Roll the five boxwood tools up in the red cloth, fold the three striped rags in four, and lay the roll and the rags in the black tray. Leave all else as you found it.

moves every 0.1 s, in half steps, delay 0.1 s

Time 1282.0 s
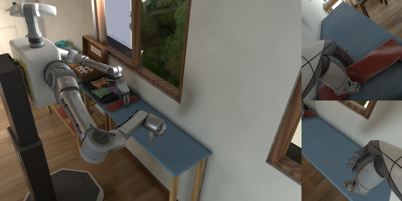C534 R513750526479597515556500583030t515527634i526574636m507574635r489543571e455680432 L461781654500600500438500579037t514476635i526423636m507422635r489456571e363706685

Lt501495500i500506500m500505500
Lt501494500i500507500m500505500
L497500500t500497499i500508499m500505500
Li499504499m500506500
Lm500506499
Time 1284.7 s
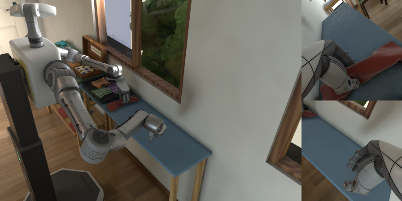C534 R513750526479597515556500583030t515527634i526574636m507574635r489543571e455680432 L461779653500600500438500579019t515469633i525433635m506432635r489454563e363705685

Lt500491498r500500498
Lt500491498i500505499m500505499
Lt500491498m500506499r500499499
Lt501490498
Lt501490498i499506498m500506498
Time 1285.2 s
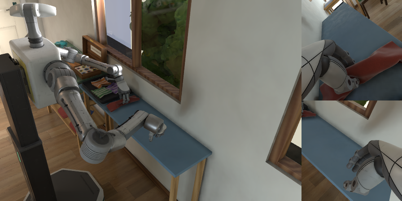C534 R513750526479597515556500583030t515527634i526574636m507574635r489543571e455680432 L461779653500600500438500579018t516468633i526434635m507433635r489454560e363705685

Lt500491498i499505499
Lt500495499i499504499m500504498r500501501
Lt500495499r500501502
Lt500495499m500505499r500501503
Lt500494499
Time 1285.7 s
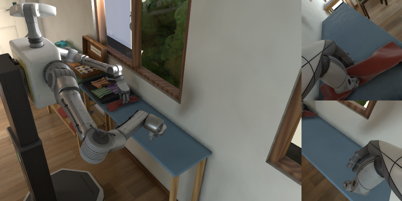C534 R513750526479597515556500583030t515527634i526574636m507574635r489543571e455680432 L461778653500600500438500579016t516467634i525435635m507434635r489454561e363705685

Lt500494499
Lr500501501
Li500504499
hold
Lt500494498
Lt500493498m499505498
Lt500493498
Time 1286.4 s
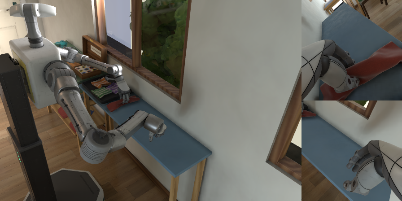C534 R513750526479597515556500583030t515527634i526574636m507574635r489543571e455680432 L461778653500600500438500579015t516467634i526436635m507435636r489455564e363705686

Lt500493499
L496500502
L496498502
L497498500t500493498
L497498500t501493498i499504499
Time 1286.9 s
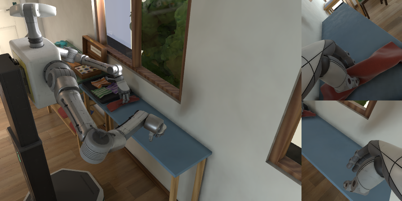C534 R513750526479597515556500583030t515527634i526574636m507574635r489543571e455680432 L461778653500600500438500579014t516467634i526436635m506435635r489455564e363705686

L497498500t501492498m500505498
Lt501491498i499505499m500505498r500499499
Lt501490497m500506498r500499498
Lt501489497i499506498
Lt501489497m500506498r500499498
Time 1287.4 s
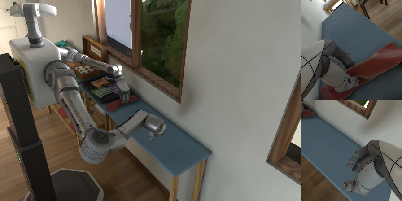C534 R513750526479597515556500583030t515527634i526574636m507574635r489543571e455680432 L461778653500600500438500579012t516465634i526437636m507437635r489454563e363705686

Lt500494499i499504499m500504499
Lt500494499r500500501
Lt500494498r500501502
Lt501493498i500505499m500505498
Lt501493498r500501501
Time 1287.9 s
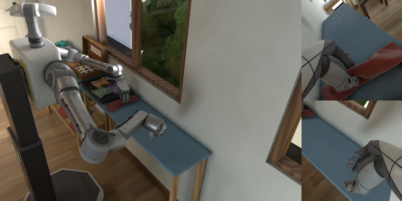C534 R513750526479597515556500583030t515527634i526574636m507574635r489543571e455680432 L461778653500600500438500579012t516465634i525437636m507437636r489454563e363705686

Lt501493498
Lt501493498r500500501
Lt501493498
Lt501492498
Lt501492498
Lt501492498
